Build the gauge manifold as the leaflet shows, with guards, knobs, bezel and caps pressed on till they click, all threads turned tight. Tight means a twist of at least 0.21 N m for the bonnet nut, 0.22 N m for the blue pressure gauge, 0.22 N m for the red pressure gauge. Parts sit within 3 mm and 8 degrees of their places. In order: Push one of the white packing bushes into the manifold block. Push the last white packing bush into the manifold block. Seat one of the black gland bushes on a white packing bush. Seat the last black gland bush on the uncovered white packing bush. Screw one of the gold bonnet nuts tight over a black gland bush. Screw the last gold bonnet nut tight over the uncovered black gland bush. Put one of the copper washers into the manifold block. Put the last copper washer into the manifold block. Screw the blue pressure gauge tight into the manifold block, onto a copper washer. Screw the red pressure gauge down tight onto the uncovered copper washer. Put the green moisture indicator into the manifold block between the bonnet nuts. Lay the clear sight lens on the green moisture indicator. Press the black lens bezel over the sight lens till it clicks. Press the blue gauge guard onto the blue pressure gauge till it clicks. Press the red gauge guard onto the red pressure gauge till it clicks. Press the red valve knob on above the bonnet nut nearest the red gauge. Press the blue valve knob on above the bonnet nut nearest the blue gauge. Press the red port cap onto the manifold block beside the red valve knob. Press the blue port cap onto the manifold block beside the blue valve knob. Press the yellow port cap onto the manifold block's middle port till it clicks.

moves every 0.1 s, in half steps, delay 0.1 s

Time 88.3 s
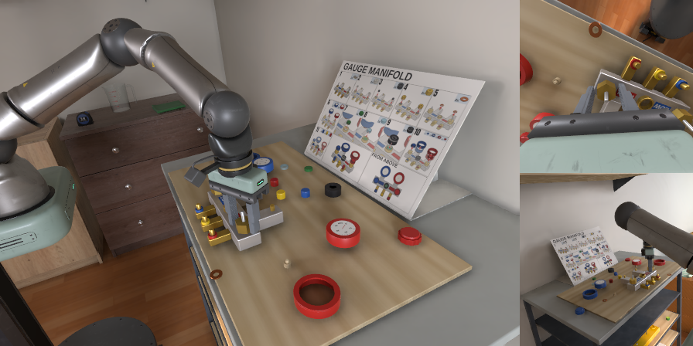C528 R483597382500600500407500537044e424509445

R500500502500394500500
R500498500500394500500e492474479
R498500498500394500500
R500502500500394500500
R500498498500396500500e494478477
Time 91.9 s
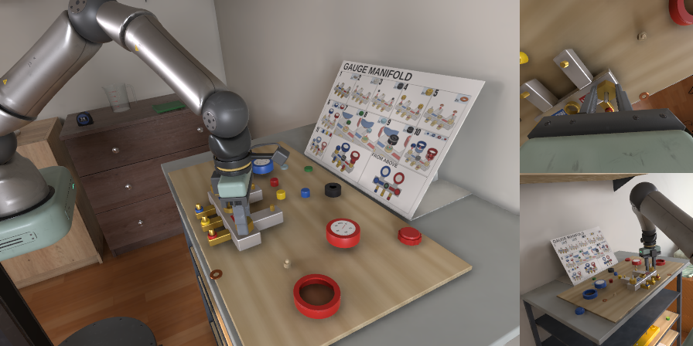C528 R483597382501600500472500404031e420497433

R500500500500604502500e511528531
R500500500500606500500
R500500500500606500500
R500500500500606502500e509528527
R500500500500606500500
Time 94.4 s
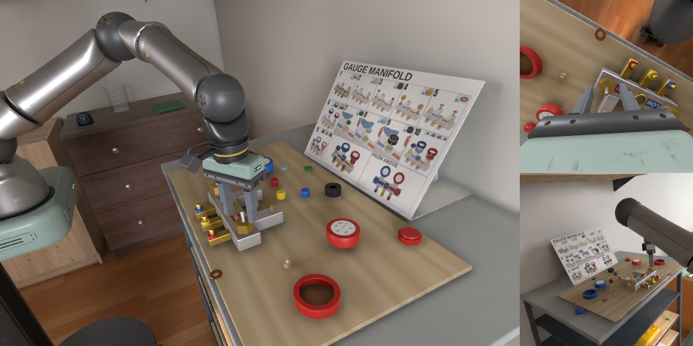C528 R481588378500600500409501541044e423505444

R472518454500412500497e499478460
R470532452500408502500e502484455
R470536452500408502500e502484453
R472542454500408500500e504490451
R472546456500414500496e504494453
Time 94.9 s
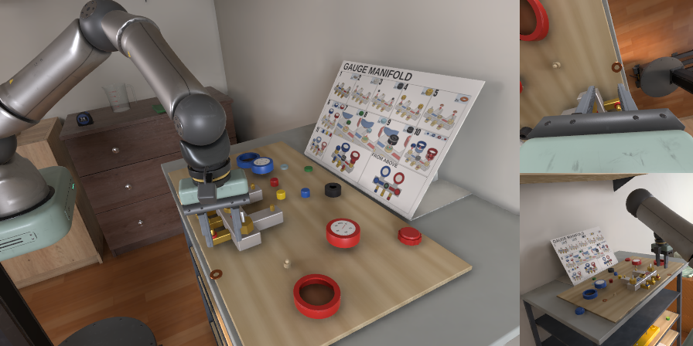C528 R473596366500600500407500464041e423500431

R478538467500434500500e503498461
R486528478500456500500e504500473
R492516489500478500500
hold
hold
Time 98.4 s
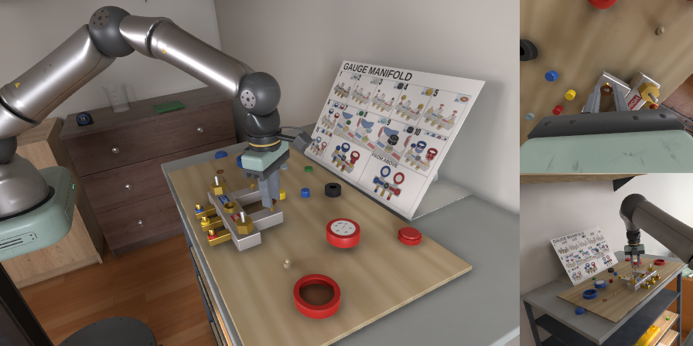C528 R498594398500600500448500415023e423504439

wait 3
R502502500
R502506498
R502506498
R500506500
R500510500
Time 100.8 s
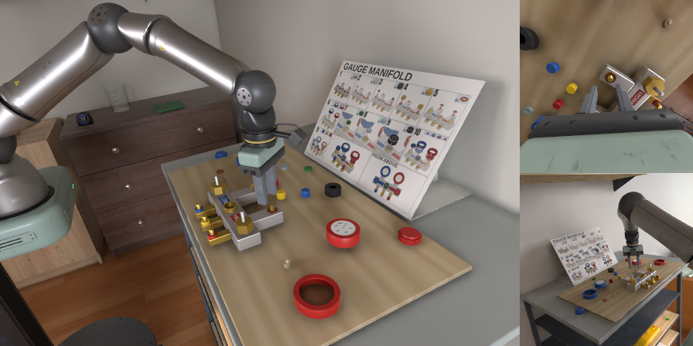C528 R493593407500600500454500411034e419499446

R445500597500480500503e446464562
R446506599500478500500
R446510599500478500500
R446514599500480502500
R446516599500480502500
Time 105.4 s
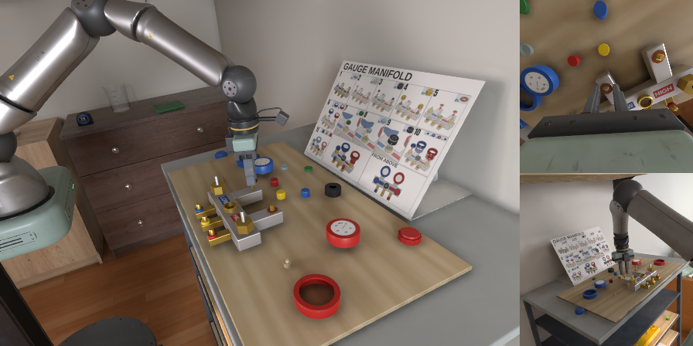C528 R486594423500600500497500400022e412493452

R500506500
R500510500
R498512500
R500508500
hold
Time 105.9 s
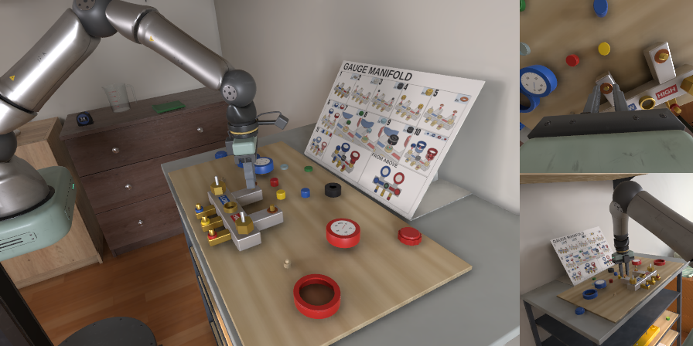C528 R486596423500600500497500400022e412494452

hold
hold
R500508500
R500516500
R500514500
R500504500500500500511
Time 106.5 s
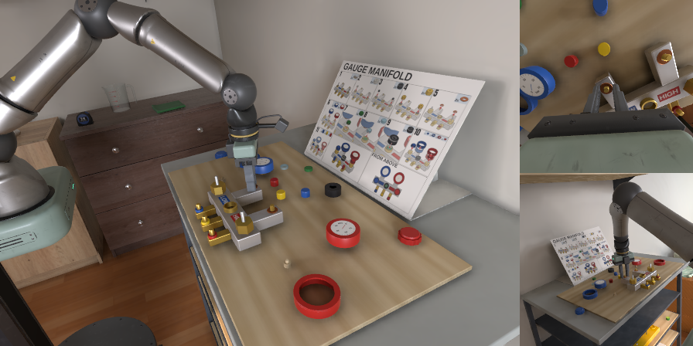C528 R486599423500600500497500400022e413495452

hold
hold
hold
R500498500
R500482500
R501466506500500500513e487488506
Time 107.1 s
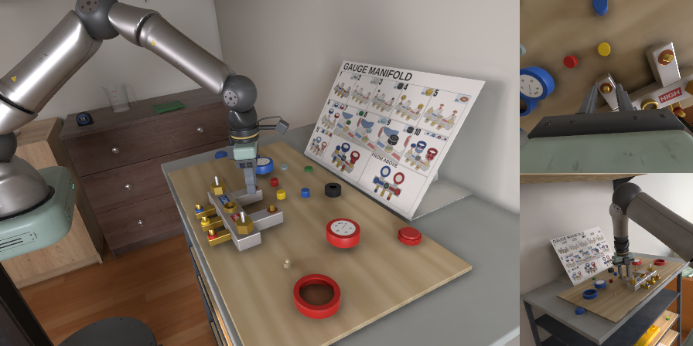C528 R486596423500600500497500400036e413494452

R506464537e485494521
R512474573500500500514
R517488590
R516500597500500500513
R516508597
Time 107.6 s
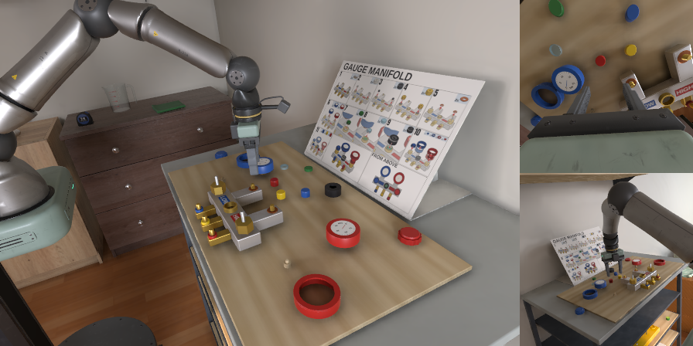C528 R490592445500600500497500400073e409495460

R515514587500500500505
R513518563
R509518539
R503510518
hold
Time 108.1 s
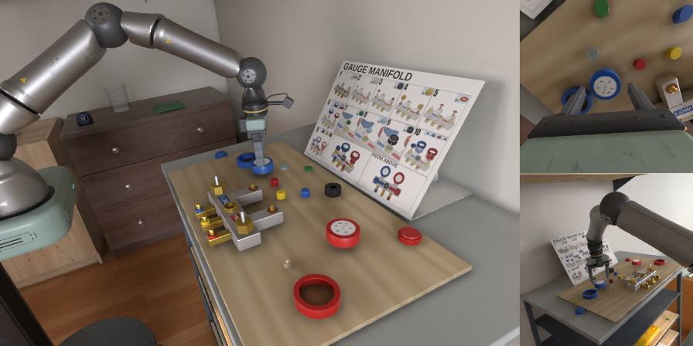C528 R492595457500600500497500400078e410501465

R500500500
hold
hold
R500514500e503512508
R500528500
R500534500
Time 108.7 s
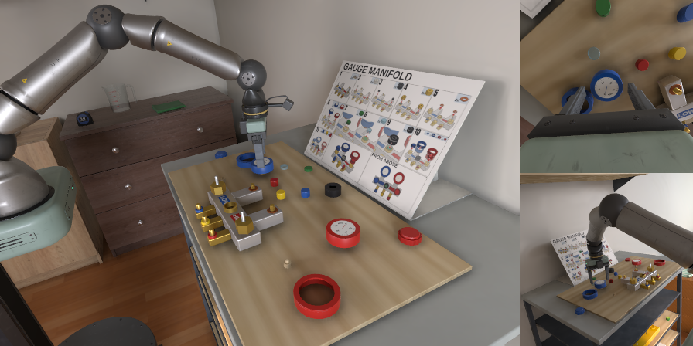C528 R493599457500600500497500400078e410503466

R500528500
R500518500
R500506500500500500478
hold
hold
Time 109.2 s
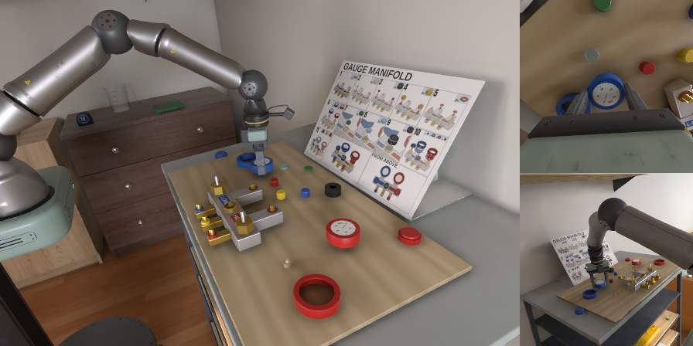C528 R492603457500600500497500400063e411505466

hold
R500496500
R500478500500498500490
R499460494500490500500
R496460478500460500500
R493470461500428502500
R492476453500414502500e501466459
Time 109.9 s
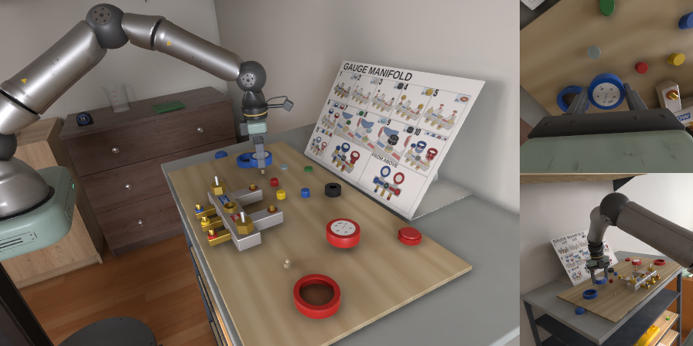C528 R492595453500600500527500404063e410498461

R492478453500410500500e499468460
R492482453500408500500e499468456
R494486450500408500500e500470451
R492488451500408500500e500472451
R492488451500408500500e498474452
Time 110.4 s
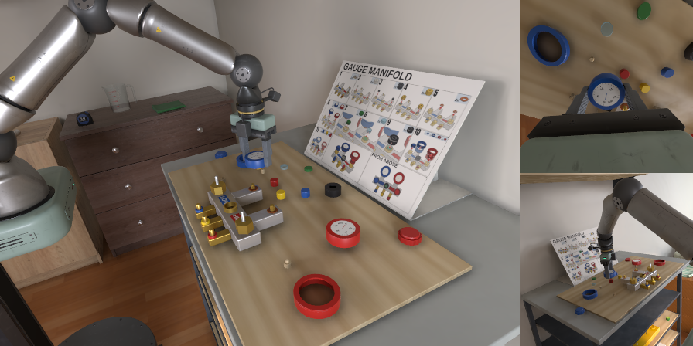C528 R490591441500600500587500451063e410490449

R492490451500408500500e499476449
R492494453500408500500e499480449
R492498455500410500500e500484453
R493502457500418500500e501488457
R494502466500436500500
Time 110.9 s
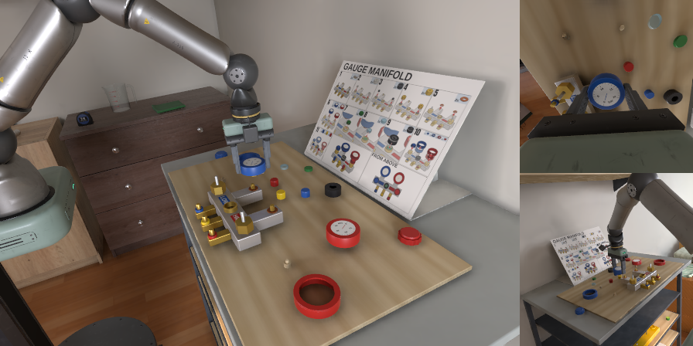C528 R487589426500600500591500542063e410484435

R496502478500456500500
R498500490500478500500
R499500496
hold
hold
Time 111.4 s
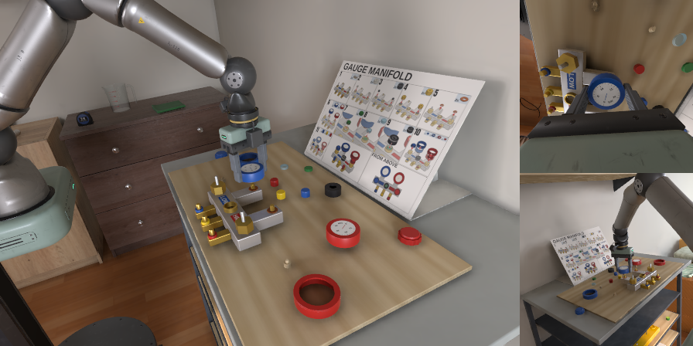C528 R487590423500600500580500560063e410484432

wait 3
R500504500
R500510500
R500516500
R500516500
R500510500
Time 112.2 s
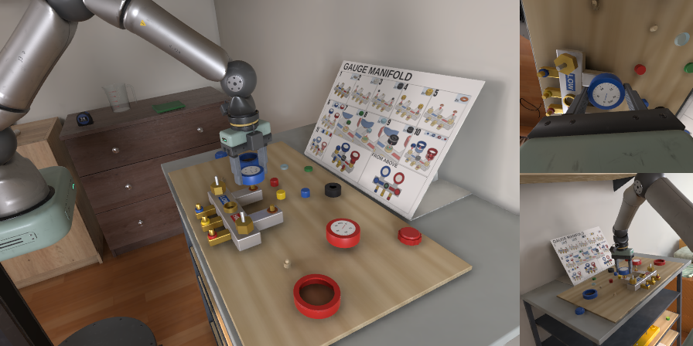C528 R487592423500600500580500560063e411485432

hold
hold
R502500500500546500500
R500502500500594500500
R500502500500610500500e501512540
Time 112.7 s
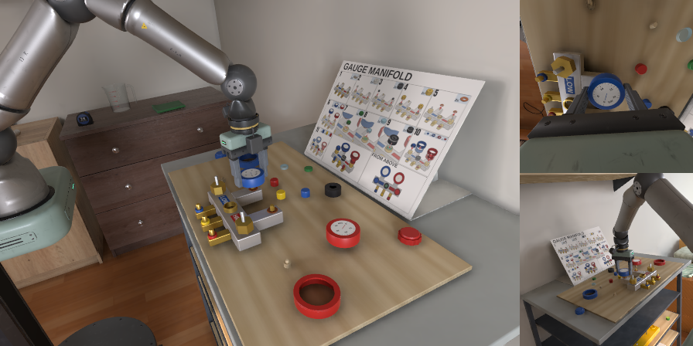C528 R487593423500600500592500539063e411486435

R500502498500610500500
R500502500500610500500
R500502500500612500500
R500502500500610500500e501518540
R500502500500610500500
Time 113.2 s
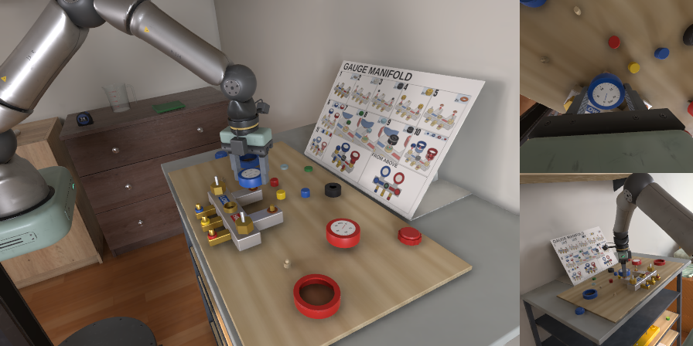C528 R487593423500600500572500430063e411489445

R500502500500610500500
R500502500500610500500
R500502500500610500500e502524536
R500502500500610500500
R500502500500610500500
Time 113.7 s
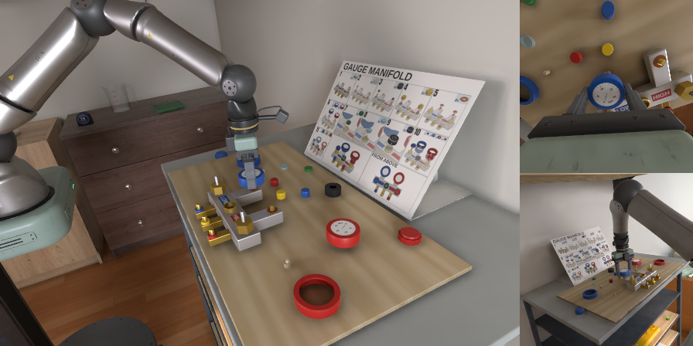C528 R487593423500600500474500403063e411495455

R500502500500610500500e504528534
R500502500500610500500
R500502500500610500500
R500502500500610500500e503530528
R500502500500612500500
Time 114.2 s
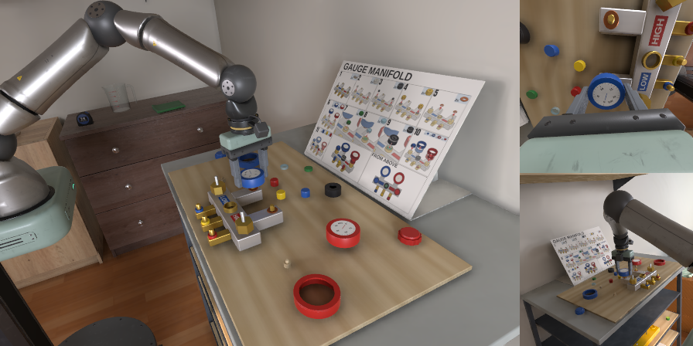C528 R487593423500600500406500465063e412502463

R500502502500610500500
R500502500500610500500e506532523
R502502500500610500500
R502502500500606500500
R502502500500580500500e502524514
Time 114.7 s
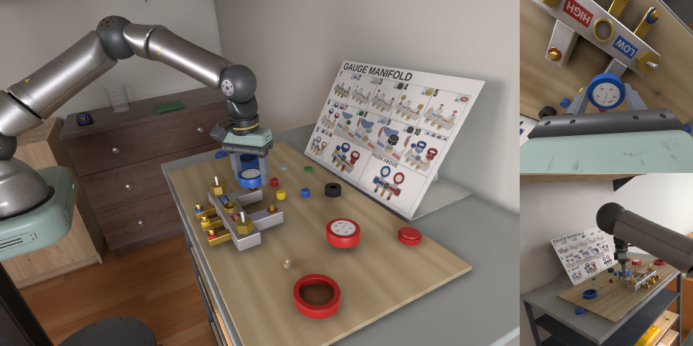C528 R487593423500600500424500565063e413510469

R502502500500552500510
R502502500500526500500
hold
R500500500
R500500500500492500500
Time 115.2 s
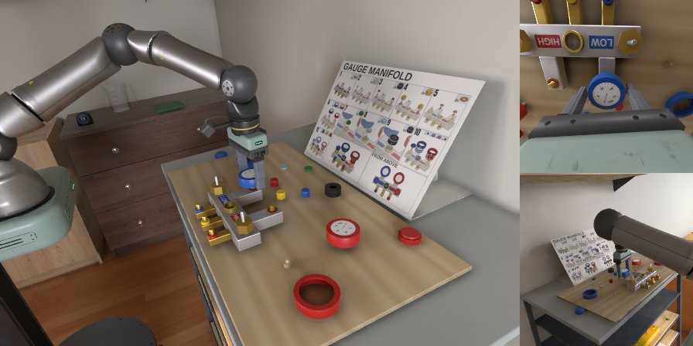C528 R487594423500600500450500587073e413512470

R500500500500452500500
R500500500500410500500e498478486
R498500500500394500500
R498500500500392500500e499472480
R500498498500390500500
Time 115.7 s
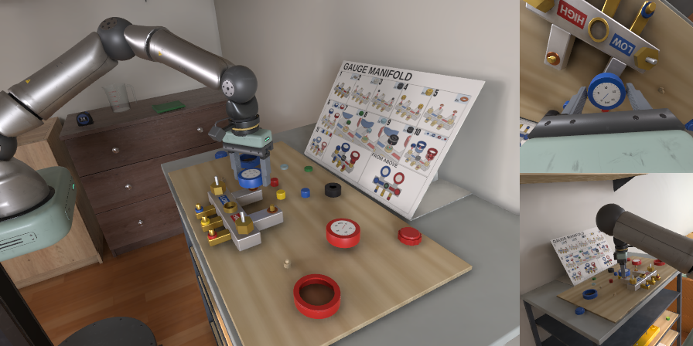C528 R487594423500600500404500527073e412506466

R500498500500388500500e500474476
R500500500500390500500
R500500500500390500500
R500498500500390502500e500476474
R500498500500390500500
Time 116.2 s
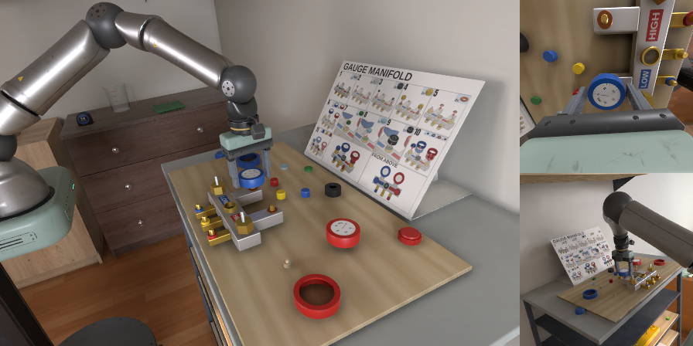C528 R487593423500600500430500428073e412499459

R500500502500390500500
R500500498500390500500e499478470
R500500500500390500500
R500500500500392500500
R500498498500392500500
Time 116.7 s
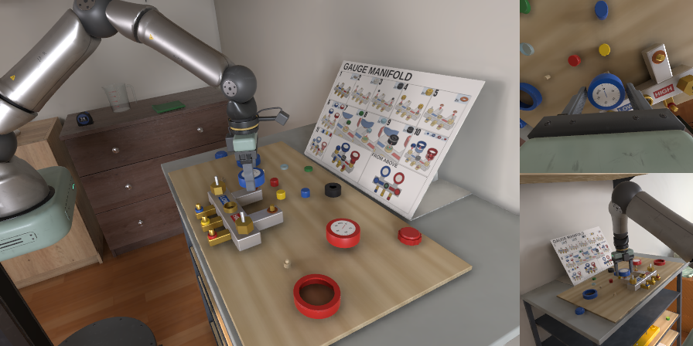C528 R487593423500600500518500402073e411492450

R500500500500390500500e499484470
R500500502500390500500
R500500502500390500500
R500498498500390500500
R500498498500390500500e501488469
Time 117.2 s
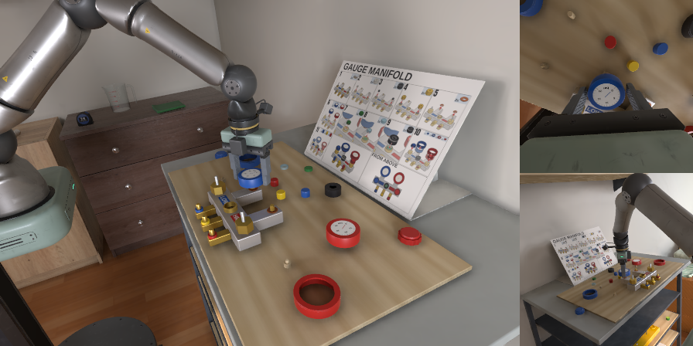C528 R487593423500600500598500478073e411487440

R500500500500390500500
R500500502500390500500
R500500500500392500500
R500500500500396500500
R500500500500414500500e500496476
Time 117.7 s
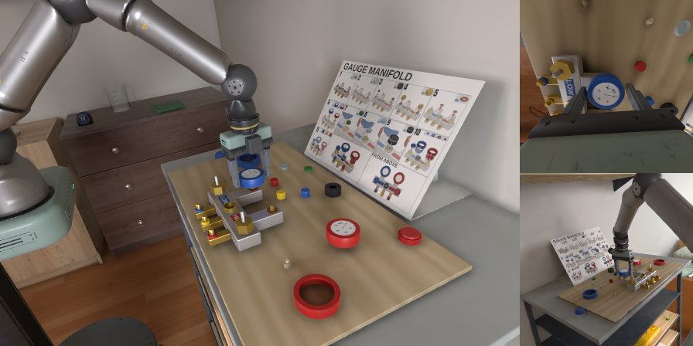C528 R487593423500600500575500566073e412485430

R500498500500438500483
R500500502500468500500
R500500500
hold
R500500500502500500500
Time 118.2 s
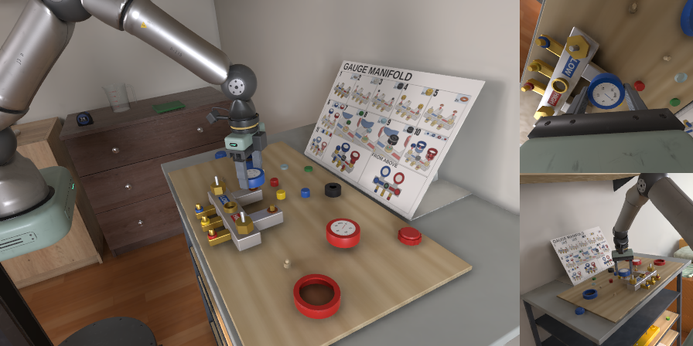C528 R487593423500600500544500590063e411484428

R500500500500500500490
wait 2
R500500500500548500500
R500500500500596500500
R500500500500610500500e500508538
R500500500500610500500
R500500500500610500500
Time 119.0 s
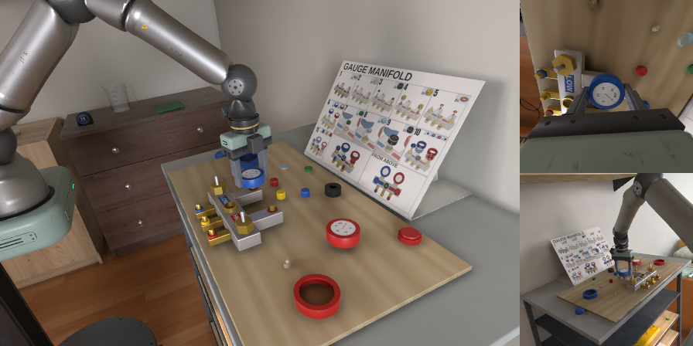C528 R487593423500600500595500532063e411486435

R500500500500610500500
R500500500500610500500e499514541
R500500500500612500500
R500500500500612500500
R500500500498610500500
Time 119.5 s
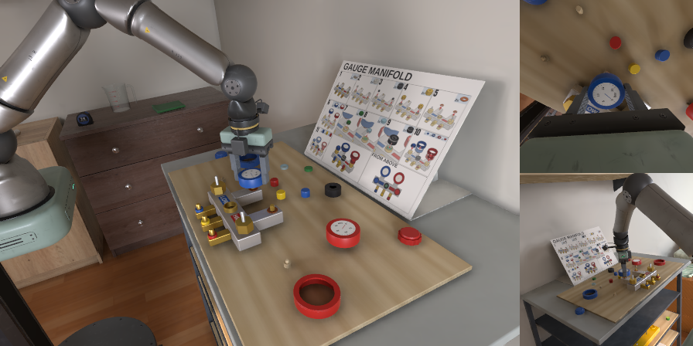C528 R487593423500600501573500432063e411490445

R500500500498610500500e500520538
R500500500498610500500
R500500500498610500500
R500500500498612500500e502524536
R500500500498612500500
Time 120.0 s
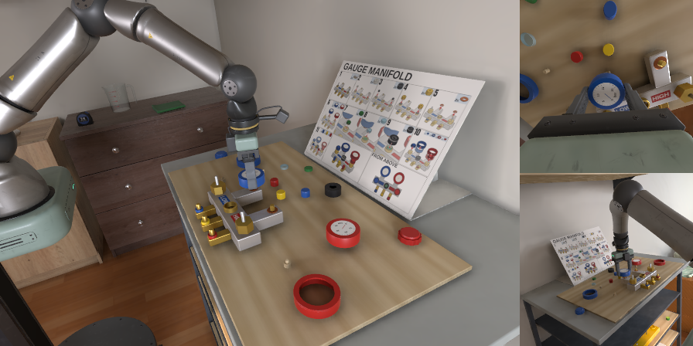C528 R487593423500600500486500401063e412495454

R500500500498610500500e502528536
R500500500500610500500
R500500500500612500500
R500500500500612502500e503532530
R500500500500610502500
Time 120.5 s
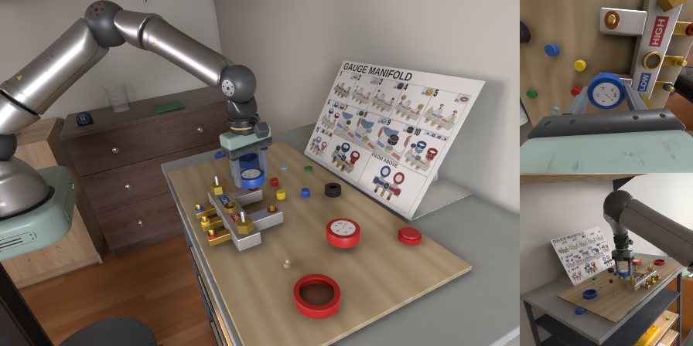C528 R487593423500600500403500475063e412502463

R500500500500610500500
R500500500500612500500e504532524
R500500500500612502500
R500500500500606502500
R500500500500580500500
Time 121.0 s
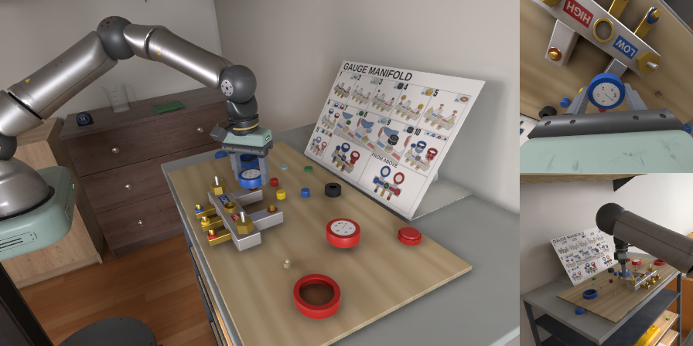C528 R487593423500600500424500565063e413510469

R500500500500552500510e502516510
R500500500500526500500
hold
hold
R500500498500492500500
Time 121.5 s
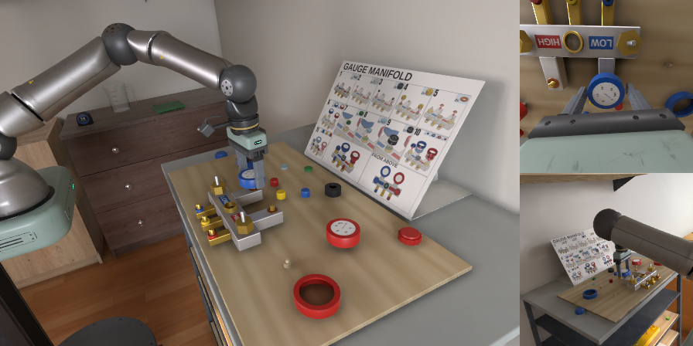C528 R487593423500600500450500587073e413512471

R500500500500452500500
R500500500500410500500e500480486
R498500500500394502500
R500500500500390502500
R500500500500390500500e498472478
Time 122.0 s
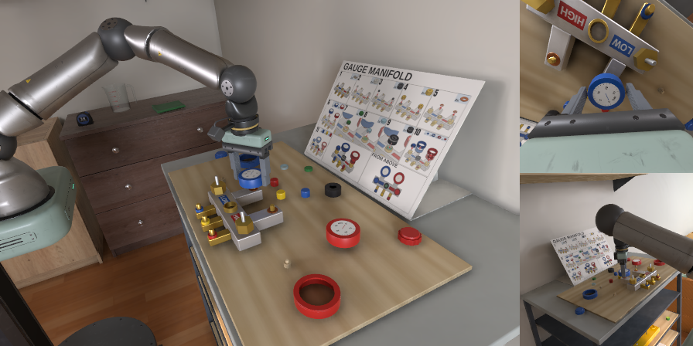C528 R487593423500600500403500526073e413506466

R500500500500390500500
R500500500500390500500
R500500498500390500500e498474474
R500500500500390500500
R500500502500390500500e500476474
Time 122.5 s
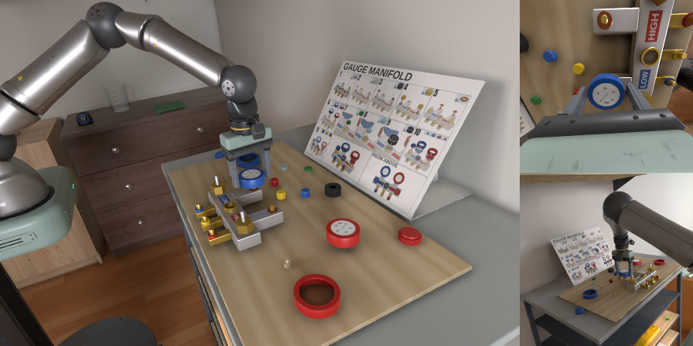C528 R487594423500600500423500436073e412499459

R500498500500390500500
R500500500500390500500
R500500500500392502500e499480470
R500500500500392502500
R500500500500390500500
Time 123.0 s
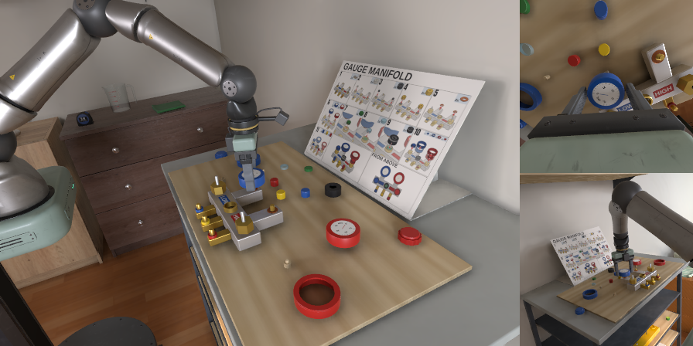C528 R487594423500600500518500402073e412492450

R500498498500390500500e499482468
R500500500500390500500
R500500502500390500500
R500500500500390500500e499486468
R500500500500390500500
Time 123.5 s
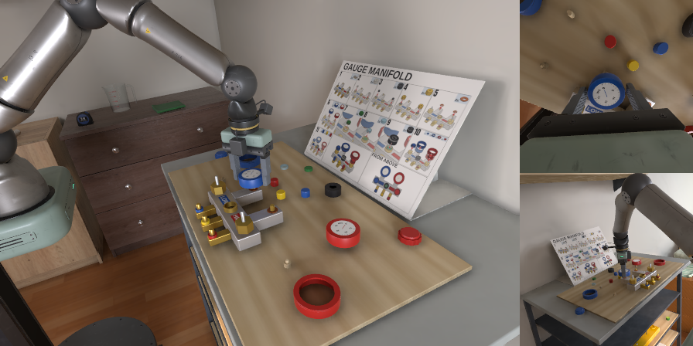C528 R487593423500600500598500478073e411488441

R500500500500390500500
R500500498500392500500e501490467
R500500500500390500500
R500500500500394500500
R500500500500416500500
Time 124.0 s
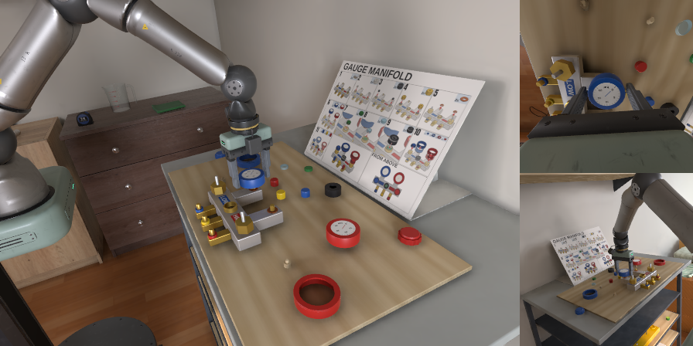C528 R487593423500600500574500567073e412485431

R500500502500440500483
R500498500502468500500
R500498498502490500500
hold
hold
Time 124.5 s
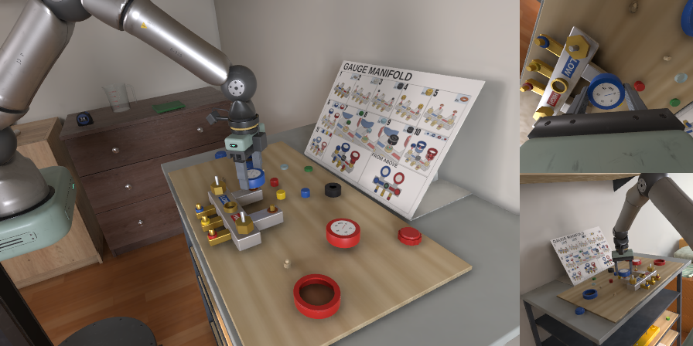C528 R487594423500600500543500590062e412484428

hold
R500500500500548500490e500504522
R500500500500596500500
R500500500500612500500
R500500498500610500500e500510536
R500500498500610500500
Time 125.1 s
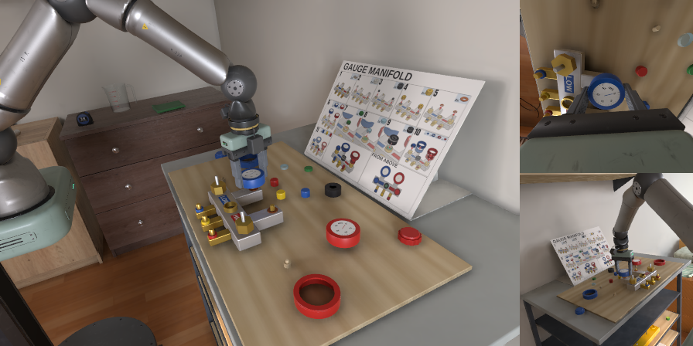C528 R487594423500600500595500533062e412486436

R500500498500612500500
R500500498500612500500e500512538
R500500498500612500500
R500500498500610500500
R500500498500610500500e498518537
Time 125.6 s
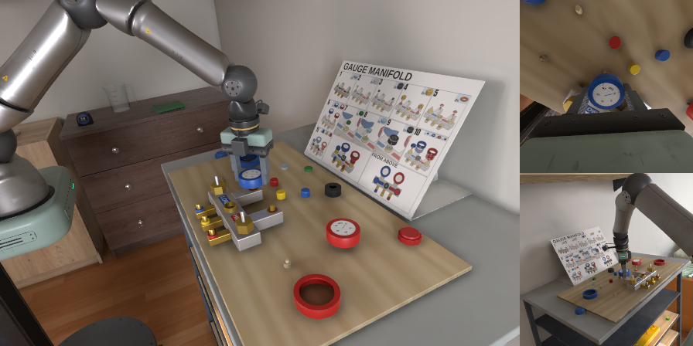C528 R487594423500600500580500440062e412490445

R500500498500610500500
R498500498500610500500
R498500498500612500500
R498500498500612500500e500524536
R500500500500610500500
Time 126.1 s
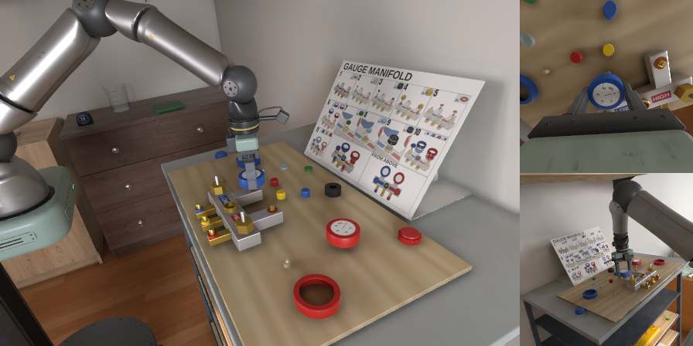C528 R487594423500600500476500403062e412496455

R500500500500610500500
R500500500500612500500e501528532
R500500500500612500500
R500500500500610500500
R500500500500610500500e503530528
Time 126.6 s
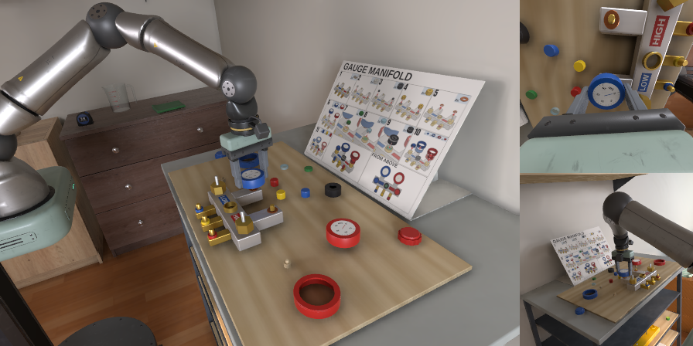C528 R487594423500600500406500465062e412503463

R500500500500610500500
R500500500500610500500
R500500500500612500500e502530522
R500500500500606500500
R500500500500580500500
